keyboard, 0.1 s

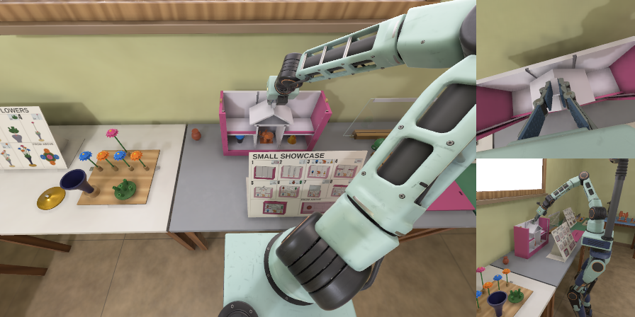R 146 515 629, 0 82 58, 100 -1 0, 15. Base. Camera 810, 0 83 56, 100 0 0

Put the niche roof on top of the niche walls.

> f2 x15
